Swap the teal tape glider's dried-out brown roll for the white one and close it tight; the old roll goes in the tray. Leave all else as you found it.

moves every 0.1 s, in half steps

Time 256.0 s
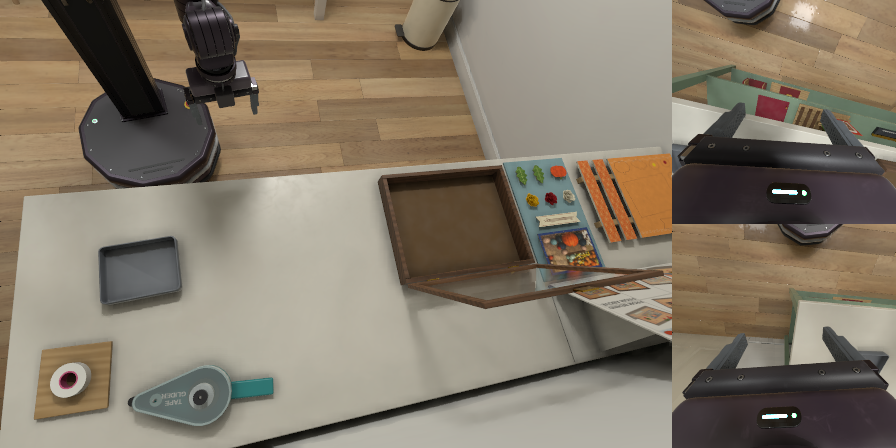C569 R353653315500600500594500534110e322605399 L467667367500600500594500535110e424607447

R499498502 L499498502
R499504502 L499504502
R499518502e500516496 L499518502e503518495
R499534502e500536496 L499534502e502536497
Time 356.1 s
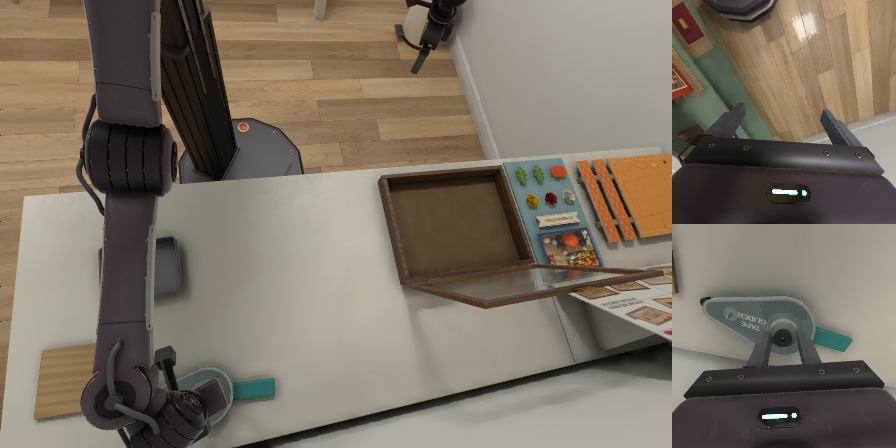C569 R469682223500600500583500556036e452605306 L594685448500600500531500595110e505626463

R499498502500394500500
R498498503500394500500
R498496503500394500500
R498496503500394500500
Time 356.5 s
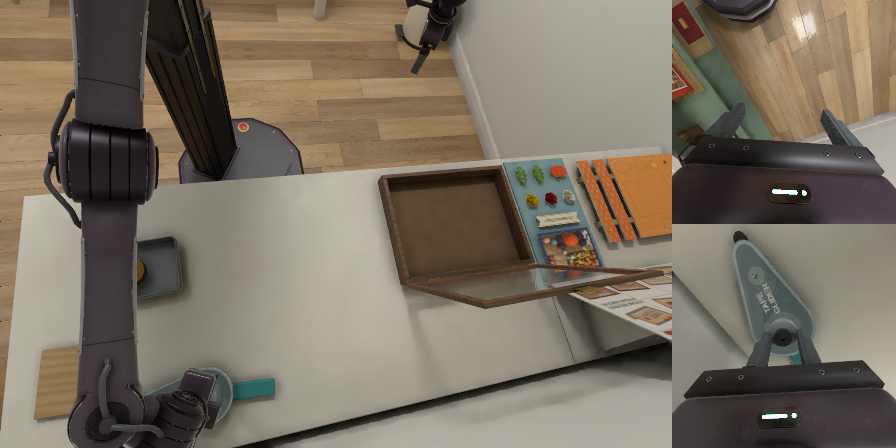C569 R469683223500600500514501599036e449598300 L594685448500600500531500595110e505626463

R499496502501394498500
R498496503500392500500
R498496503500392500500
R500498504500396500500
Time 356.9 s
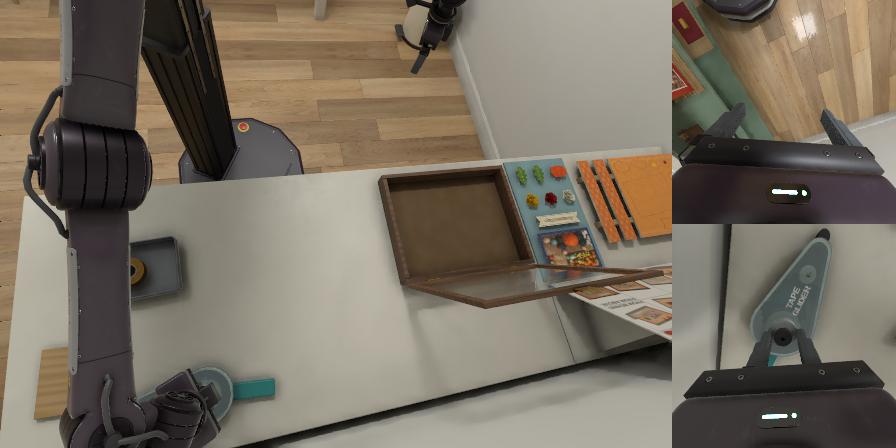C569 R469682223500600500437500578036e449592296 L594685448500600500531500595110e505626463

R501496503500404500500
R500498504500420500463
R499496502500452500500
R498496503500482500500
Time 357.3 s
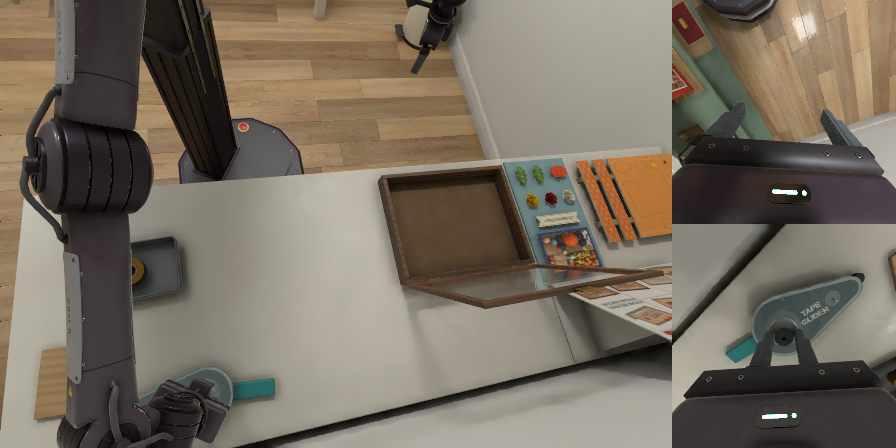C569 R469683223500600500408500540031e450589294 L594685448500600500531500595110e505626463

R498496503498496499500
hold
hold
hold
hold
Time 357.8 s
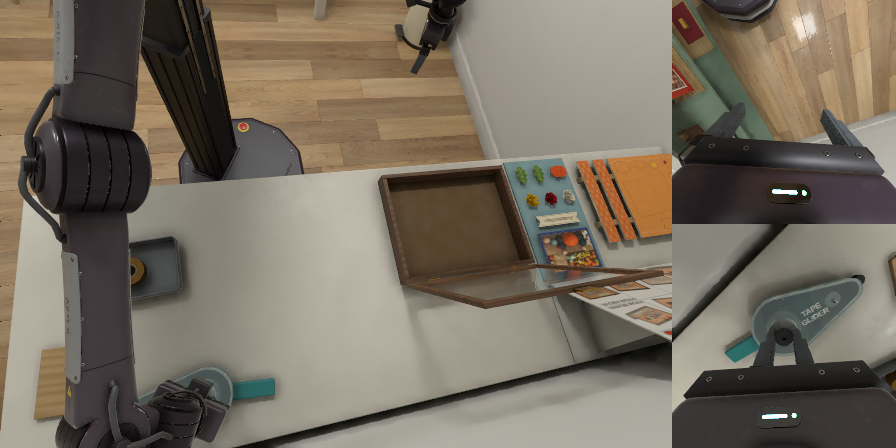C569 R469683223500600500407500538024e450589294 L594685448500600500531500595110e505626463

R500500504500508500500e505506503
R500504504500522500500
R500504504498556499500
R500506504500590500500
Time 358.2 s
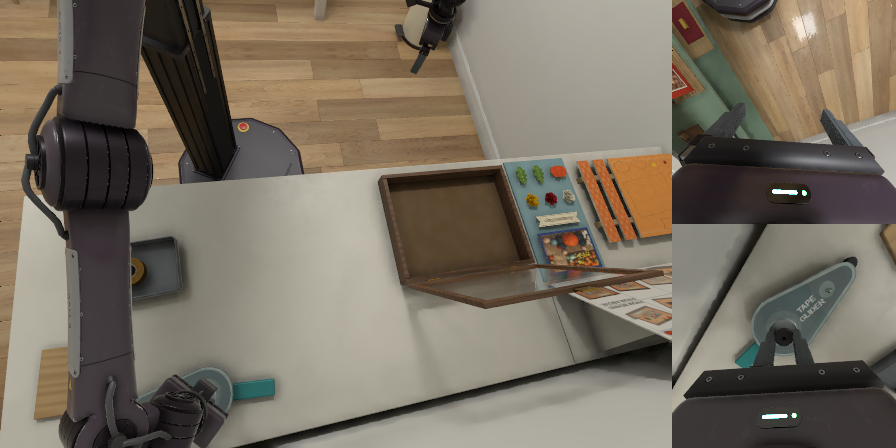C569 R469683223500600500423500564024e450591295 L594685448500600500531500595110e505625463

R500506504501606498500
R500504504499610497500
R500504504500610500500e500528519
R499504506500610500500
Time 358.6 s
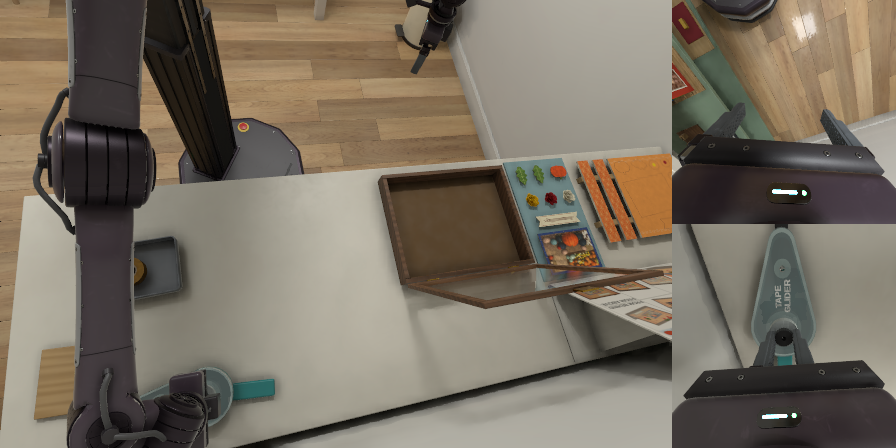C569 R469683223500600500495500600024e450595297 L594685448500600500531500595110e505626463

R499504506498610499500
R499504506500610500500
R499504506500610500500
R500504504498610499500
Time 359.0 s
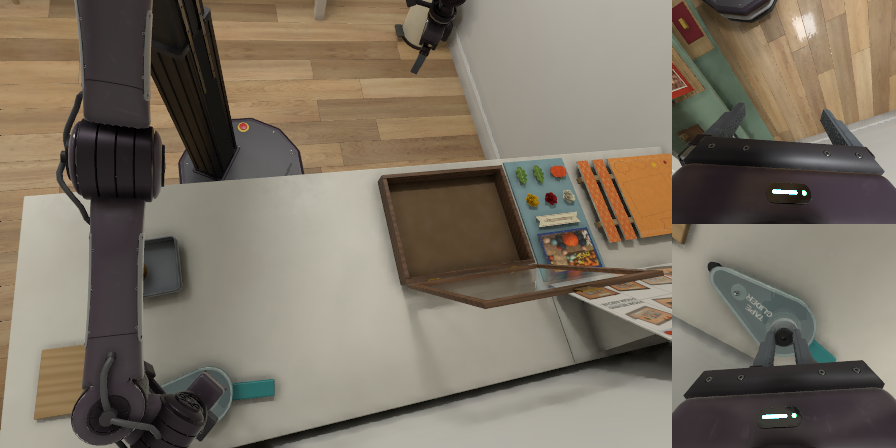C569 R469683223500600500570500571024e450601302 L594685448500600500531500595110e505626463

R500504504498610499500
R500504504500610500500
R500504504500610500500
R501504505500610500500
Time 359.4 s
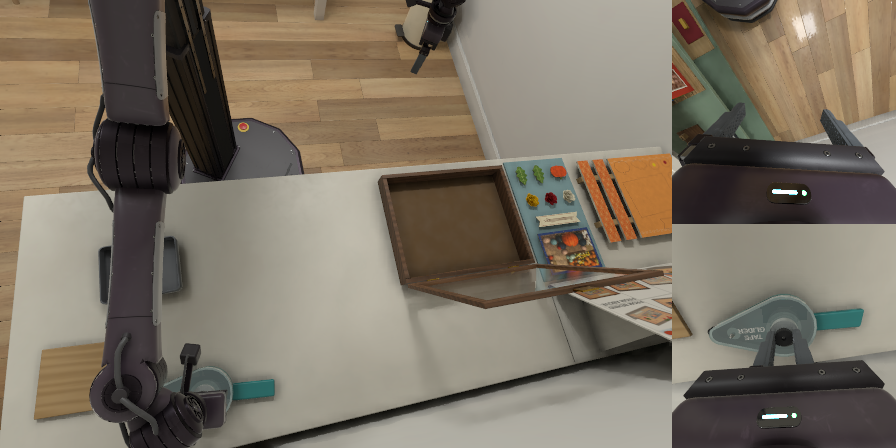C569 R469683223500600500600500506024e454607307 L594685448500600500531500595110e505626463

R501504505498610499500
R500504504498610499500
R500504504500610500500
R501504505501610498500
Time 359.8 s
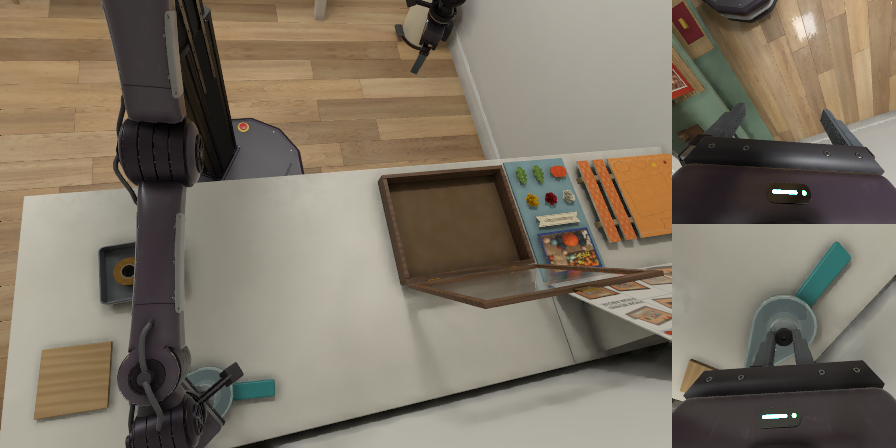C569 R469683223500600500564500423024e459610311 L594685448500600500531500595110e505626463

R501504505500608500500
R501506505500610500500
R500504504498610499500
R500504504498610499500
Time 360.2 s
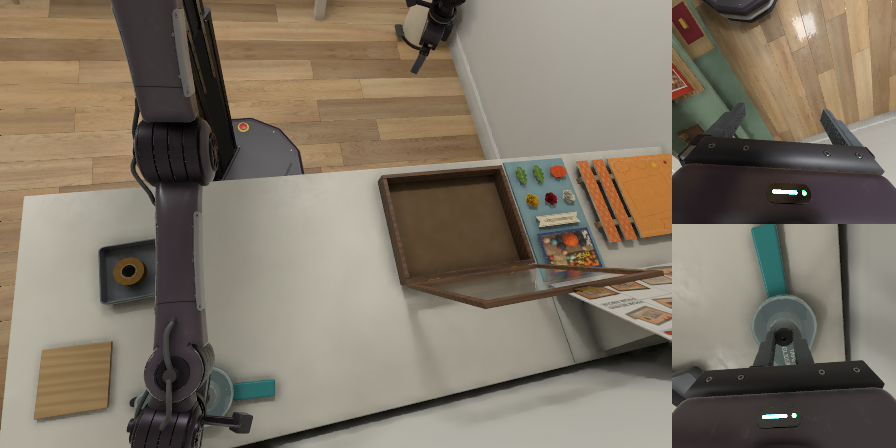C569 R469683223500600500486500401024e463610312 L594685448500600500531500595110e505626463

R500504504500610500500
R501504503500604500500
R500502504498580499500
R500500504498550499515
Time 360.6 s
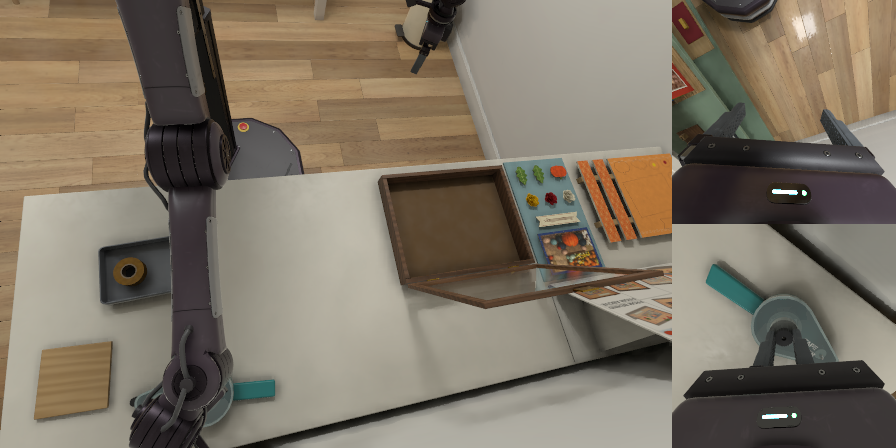C569 R469683223500600500428500431024e468607309 L594685448500600500531500595110e505626463

R500498504500524500512
R501498503500508500500
hold
R498496503500496500500
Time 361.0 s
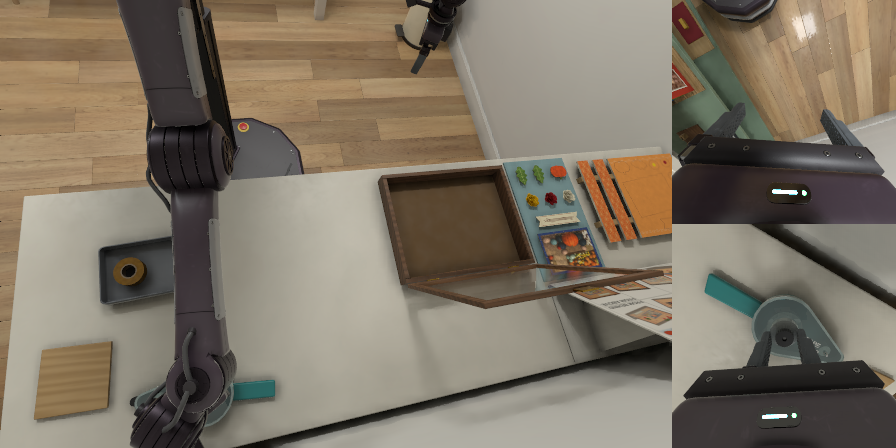C569 R469683223500600500424500436036e469607309 L594685448500600500531500595110e505626463

R498496503500466500500e489508507
R498496503500432500500
R498496503500410500500
R499496502498398499500
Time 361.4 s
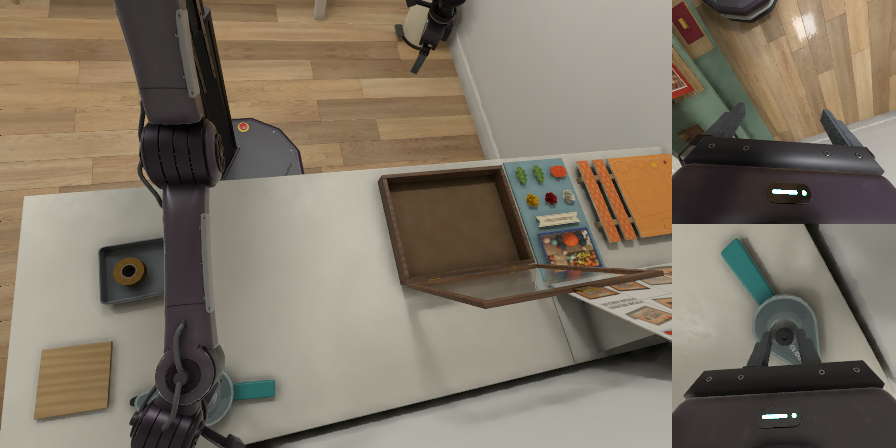C569 R469682223499600500468500405036e465609311 L594685448500600500531500595110e505626463

R499498502498394499500
R498498503500394500500
R498498503500394500500
R499498502501392498500
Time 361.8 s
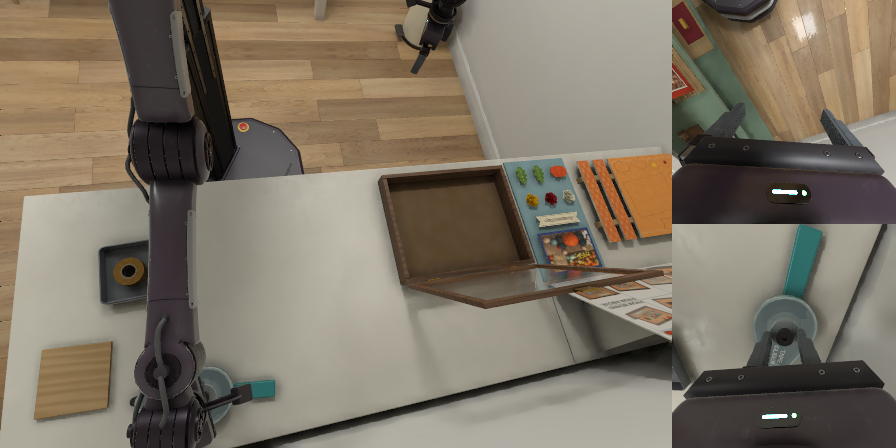C569 R469683223500600500548500413036e461611313 L594685448500600500531500595110e505626463

R499498502501392498500
R499498502500394500500
R499496502500394500500e477486484
R498498503500392500500
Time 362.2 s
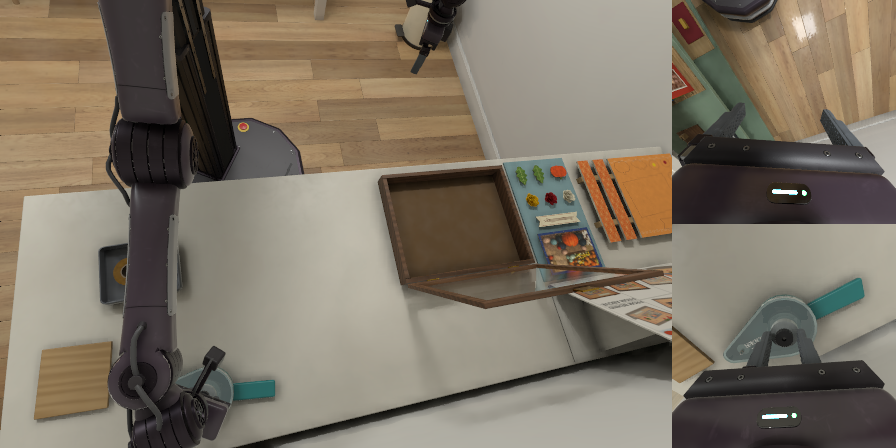C569 R469683223499600500597501477036e457610311 L594685448500600500531500595110e505626463

R499498502501392498500
R500498504501394498500
R499496502500394500500
R498496503500392500500
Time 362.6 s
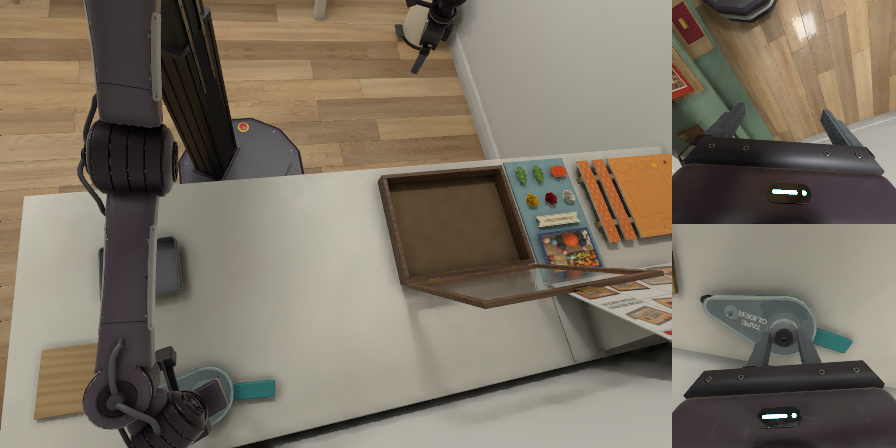C569 R469683223499600500582501557036e452605306 L594685448500600500531500595110e505626463

R498496503501394498500
R500498504501394498500
R499496502500394500500
R499496502500394500500
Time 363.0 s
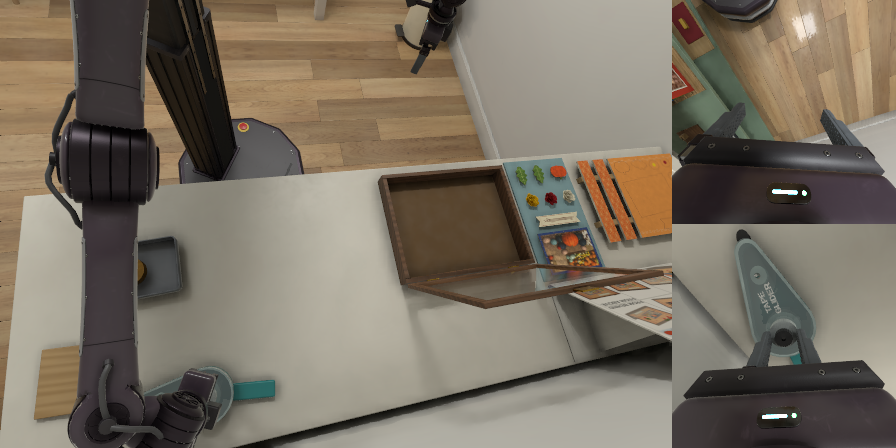C569 R469683223500600500514500599036e449598300 L594685448500600500531500595110e505626463

R498496503500394500500
R498498503500392500500
R500498504500392500500
R501496503499394497500
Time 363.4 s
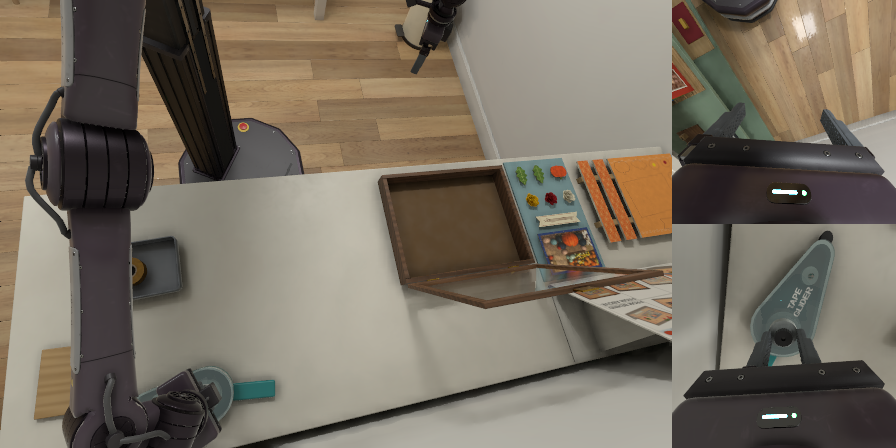C569 R469683223500600500437500577036e449593296 L594685448500600500531500595110e505626463

R499496502501406498500
R498496503500420500464
R498496503498450499500
R497498505500482500500
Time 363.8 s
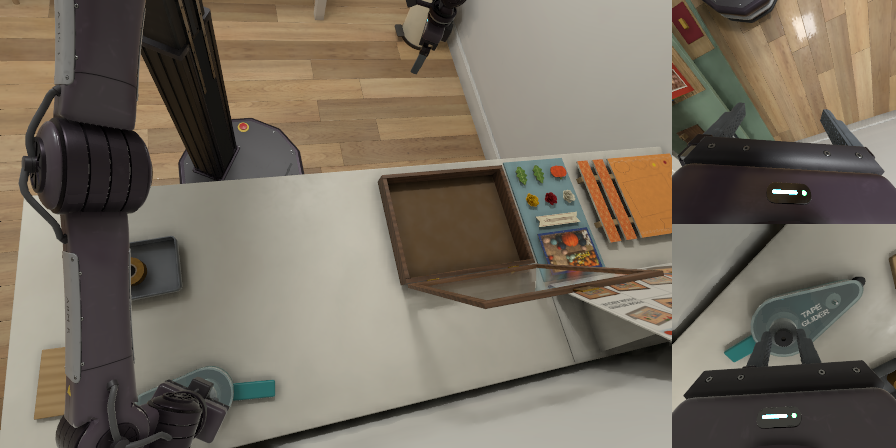C569 R469683223500600500408500538036e450590294 L594685448500600500531500595110e505626463

R500496504500496500500
hold
hold
hold
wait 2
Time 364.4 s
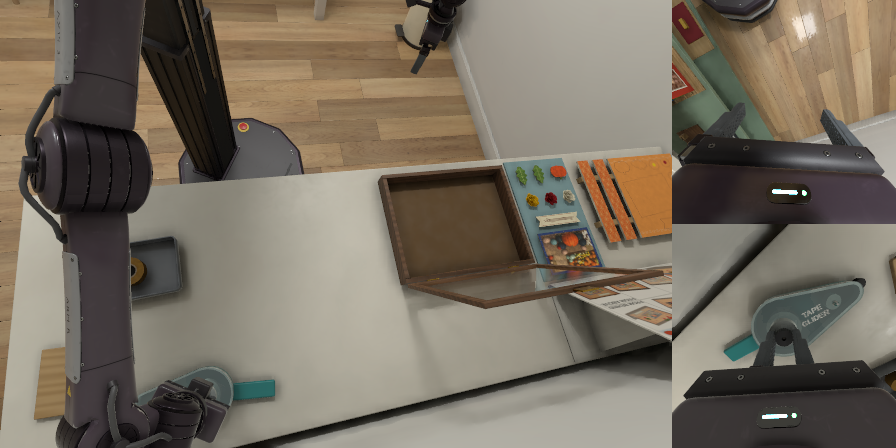C569 R469683223500600500407500537024e450589294 L594685448500600500531500595110e505626463

R498502503500508500500
R498506503500522500500
R500506504500558500500e501516510
R500506504500592500500
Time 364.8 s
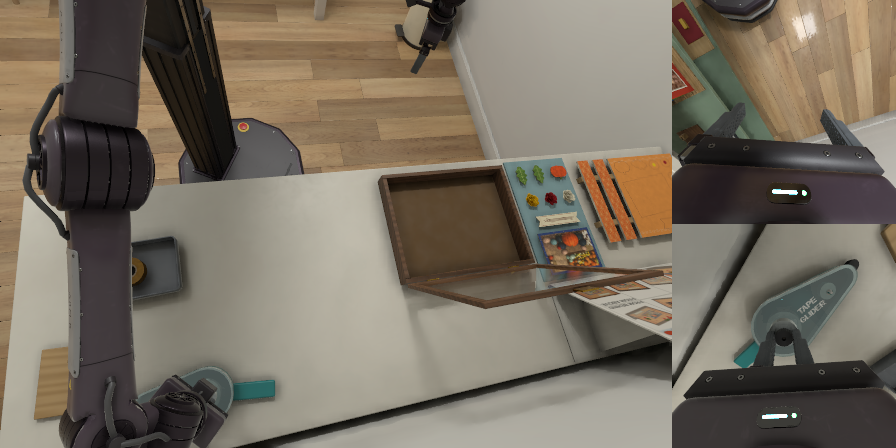C569 R469683223500600500423500564024e450590294 L594685448500600500531500595110e505625463

R500506504500606500500
R500506504500610500500
R500506504500610500500
R500506504500610500500
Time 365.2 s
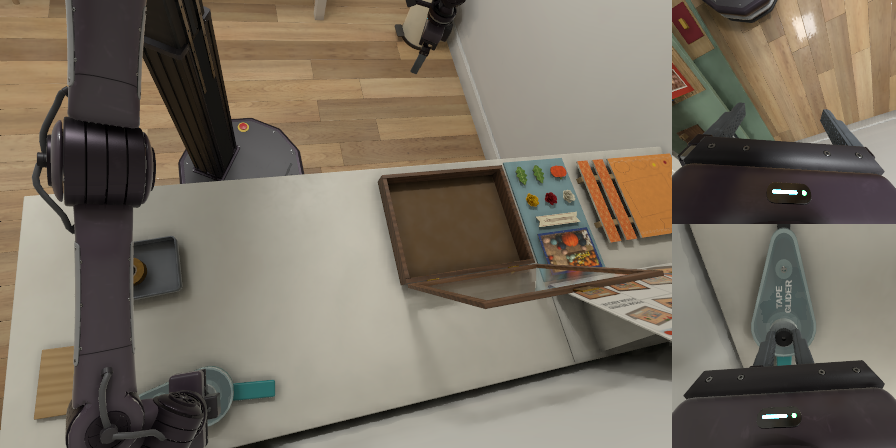C569 R469683223500600500495500600024e450594297 L594685448500600500531500595110e505625463

R500506504500610500500
R500506504500610500500e508534526
R500506504500610500500
R500506504500610500500
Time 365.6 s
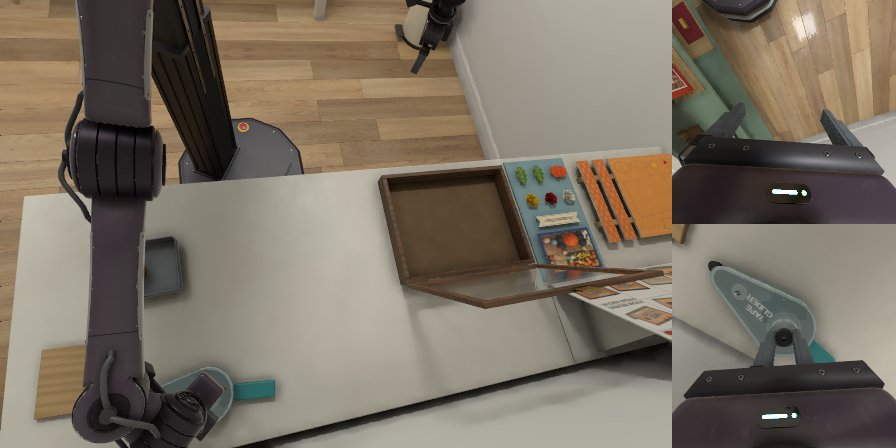C569 R469683223500600500570500571024e451601302 L594685448500600500531500595110e505625463

R500506504500610500500
R500506504500610500500
R500506504500610500500
R500506504500610500500
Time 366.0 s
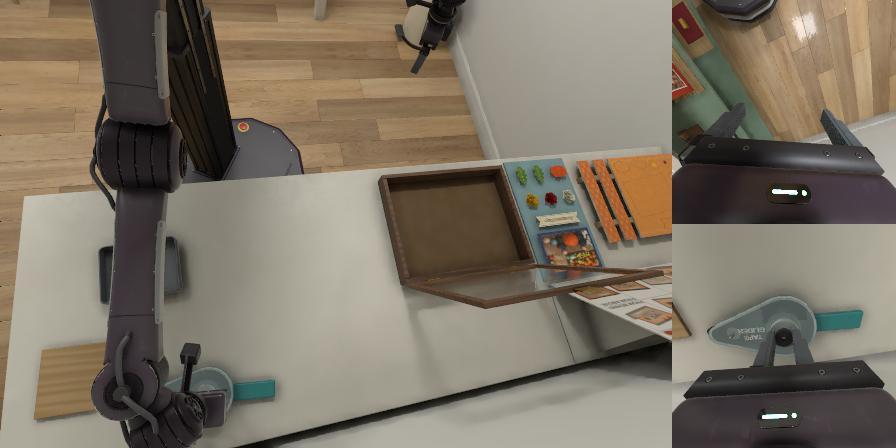C569 R469683223500600500600500496024e454607307 L594685448500600500531500595110e505625463

R500506504500610500500
R500506504500610500500
R500506504500610500500
R500506504500610500500
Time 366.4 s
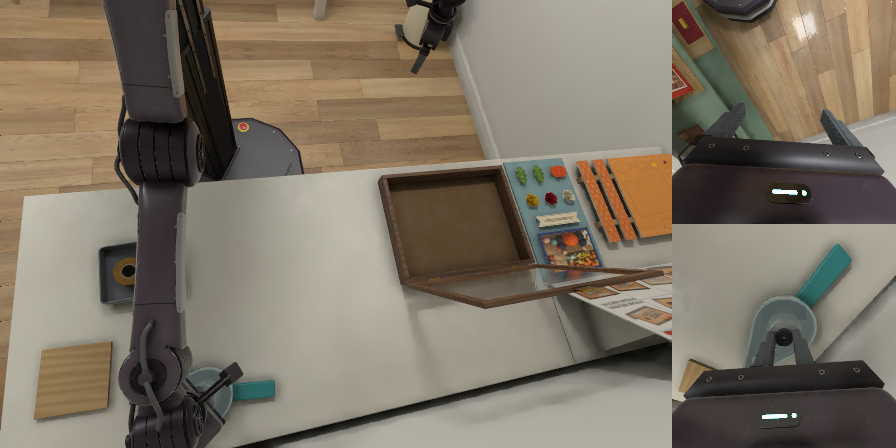C569 R469683223500600500564500423024e459610311 L594685448500600500531500595110e505625463

R500506504500610500500
R500506504500610500500
R500506504500610500500
R500506504500610500500
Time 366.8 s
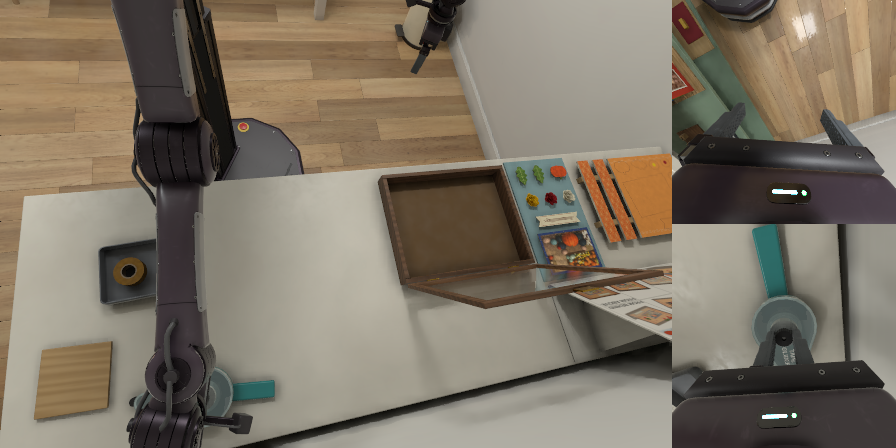C569 R469683223500600500487500401024e464610311 L594685448500600500531500595110e505626463

R500506504500610500500e520492494
R500506504500604500500
R500504504500580500500
R500500504500550500515
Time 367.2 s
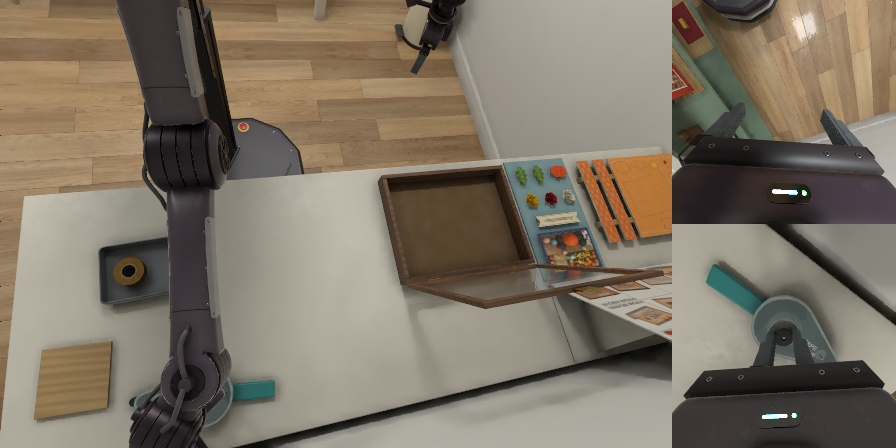C569 R469683223500600500431500428024e468608309 L594685448500600500531500595110e505626463

R500500504500526500512
hold
hold
R500498504
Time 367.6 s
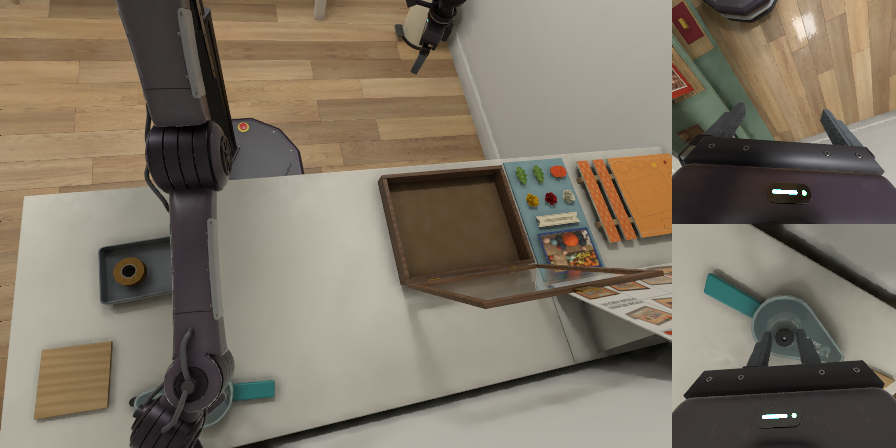C569 R469683223500600500423500436036e468607309 L594685448500600500531500595110e505626463

hold
R498496503500494500500
R499496502500466500500
R499496502500434500500
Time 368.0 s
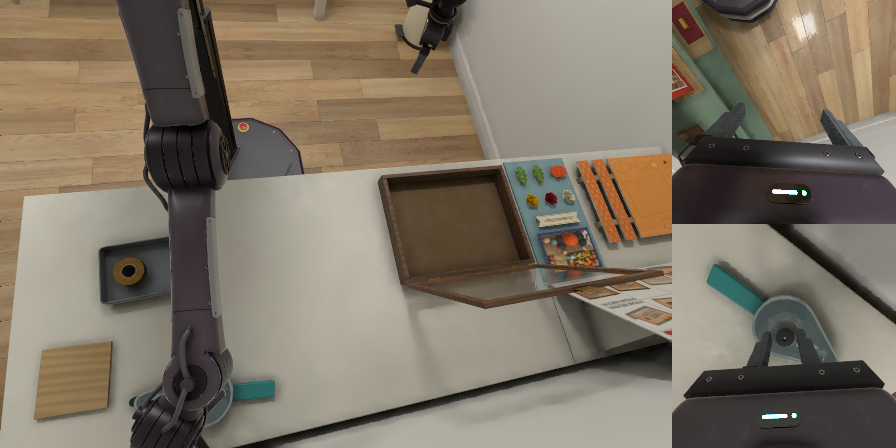C569 R469683223500600500431500428036e468608309 L594685448500600500531500595110e505626463

R498496503498410499500
R498496503498396499500
R498498503500394500500
R499498502500394500500
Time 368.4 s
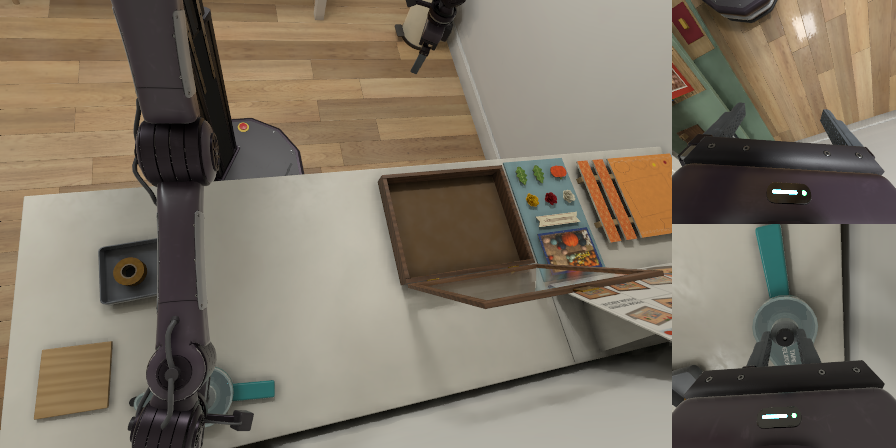C569 R469683223500600500509500400036e463611312 L594685448500600500531500595110e505626463

R499498502500394500500
R498498503500392500500
R498498503501392498500
R499498502501394498500e479488485
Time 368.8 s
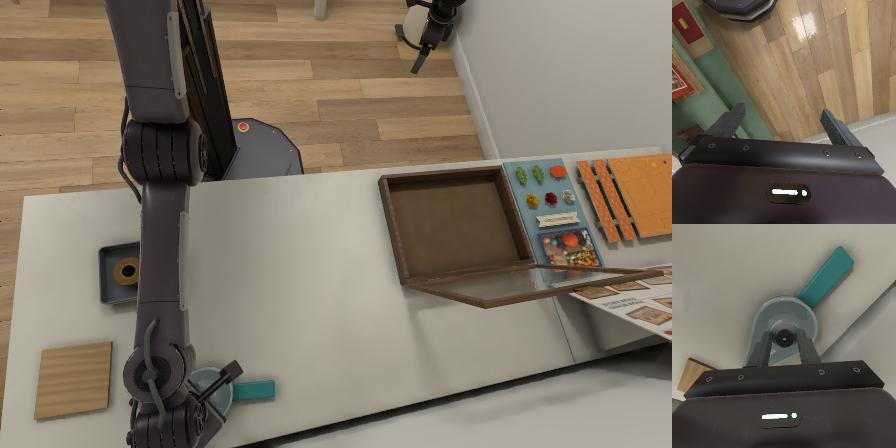C569 R469683223500600500580500440036e459611312 L594685448500600500531500595110e505626463

R499496502500394500500
R498498503500394500500
R501498503501394498500
R500498504501394498500
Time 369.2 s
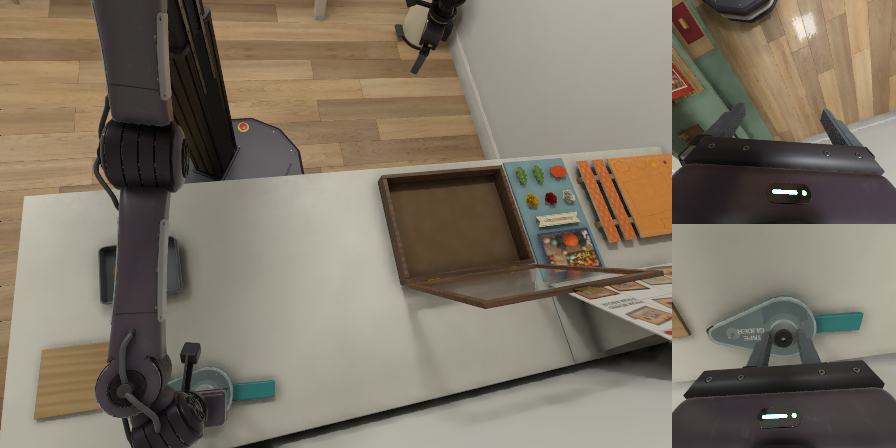C569 R469683223500600500598500518036e455608308 L594685448500600500531500595110e505626463

R499496502500392500500
R499496502500392500500
R498496503501394498500
R498498503501394498500
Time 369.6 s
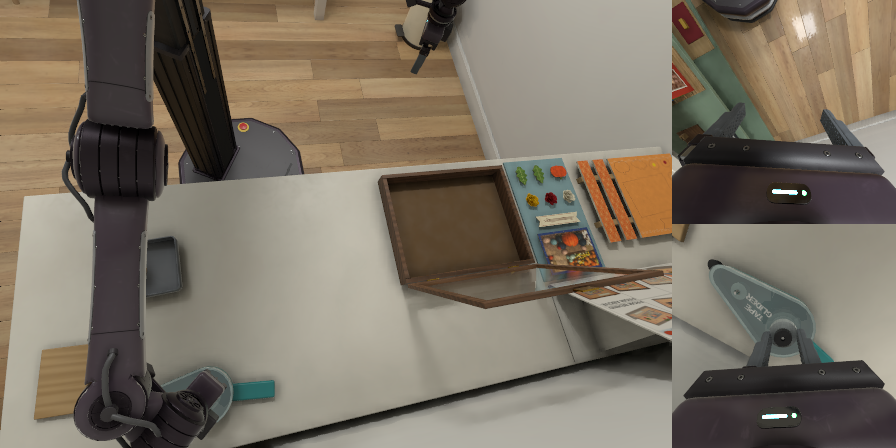C569 R469683223500600500553500585036e451602303 L594685448500600500531500595110e505626463

R498498503500394500500
R500496504500394500500
R500496504500394500500
R499496502498392499500
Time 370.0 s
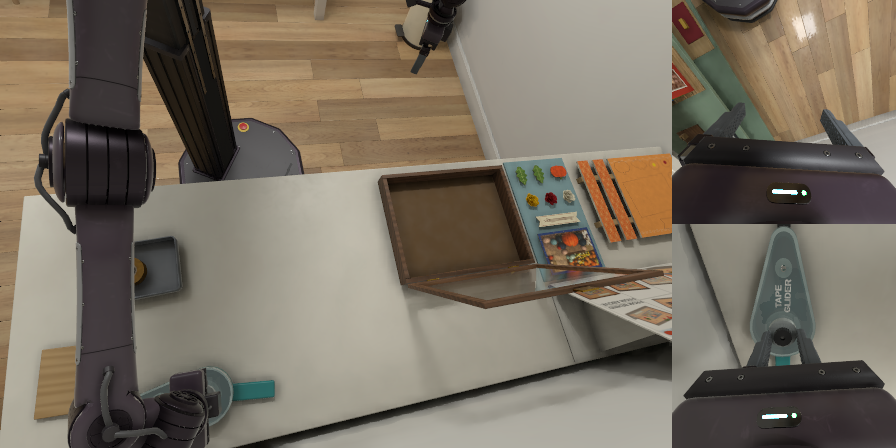C569 R469683223499600500483500599036e449596298 L594685448500600500531500595110e505626463

R499496502500392500500
R499496502500394500500
R499496502501406498500
R498498503500420500464
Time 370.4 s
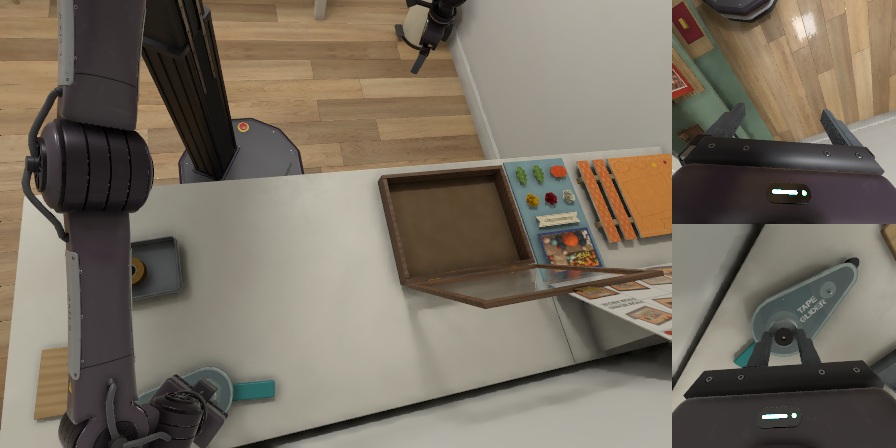C569 R469683223500600500414500551036e450590294 L594685448500600500531500595110e505626463

R500496504498452499500
R499498506500482500500
hold
hold
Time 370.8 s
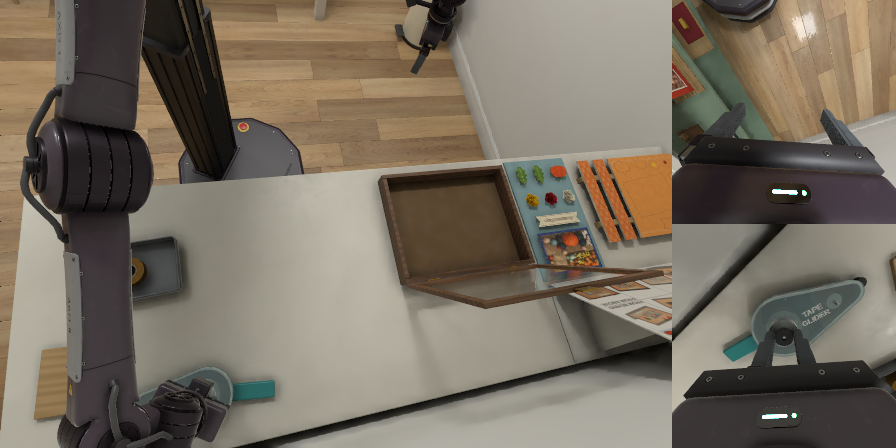C569 R469683223500600500407500538025e450590294 L594685448500600500531500595110e505626463

hold
hold
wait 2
R500500504500508500500
R500504504500520500500
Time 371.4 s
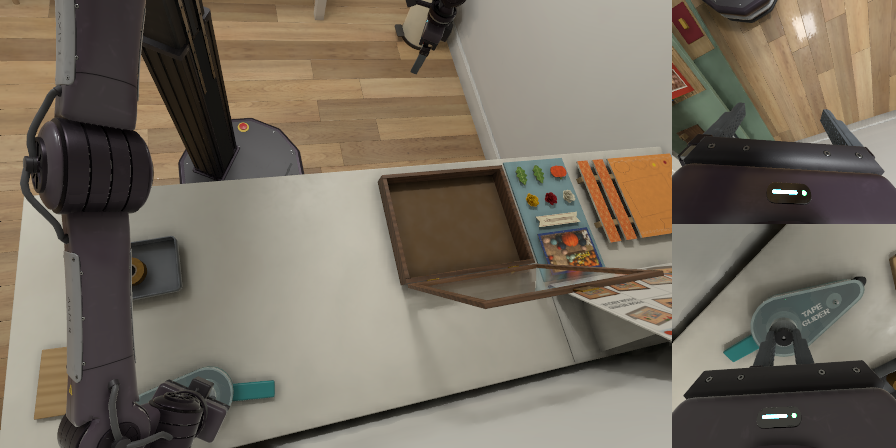C569 R469683223500600500408500540024e450590294 L594685448500600500531500595110e505626463

R501506503500554500500
R501506503500586500500e500518512
R501506503498598499500
R499506502500602500500
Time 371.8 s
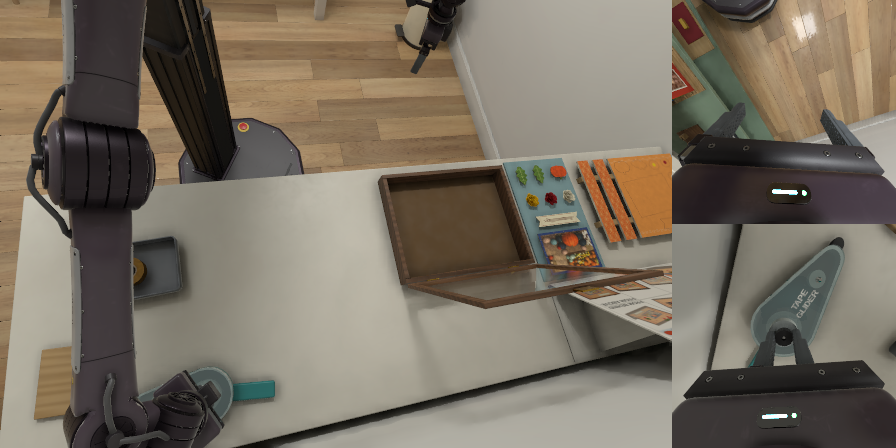C569 R469683223500600500443500582024e450592295 L594685448500600500531500595110e505626463

R499506502500602500500
R500506504498602499500
R500506504498602499500
R498506503500602500500
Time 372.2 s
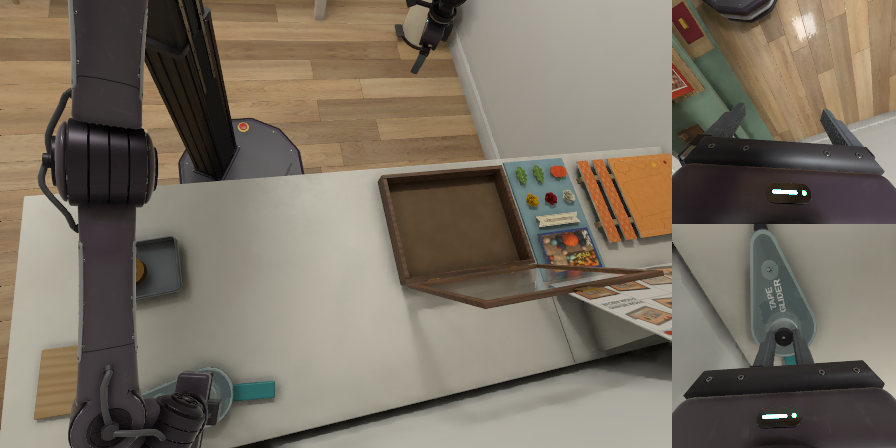C569 R469683223500600500516500599024e450596298 L594685448500600500531500595110e505626463

R498506503500602500500e510530522
R498506503500602500500
R498506503500602500500
R498506503500602500500
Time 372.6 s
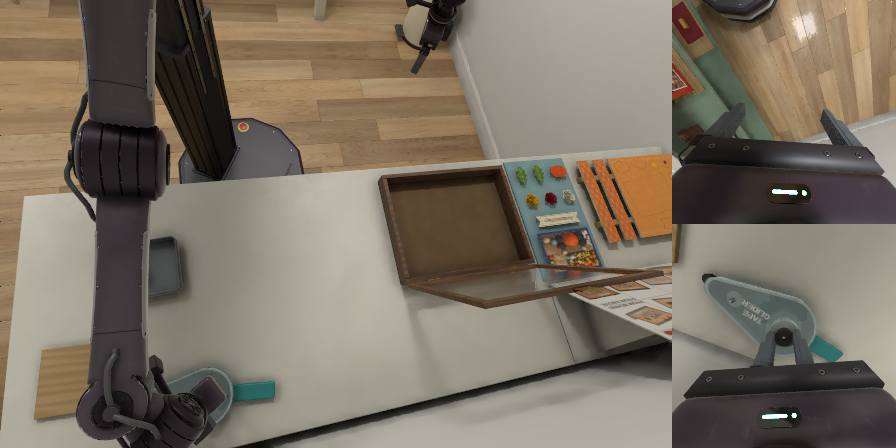C569 R469683223500600500580500559024e452602303 L594685448500600500531500595110e505626463

R500506504500604500500
R500506504500602500500
R499506506500602500500
R499506506500602500500
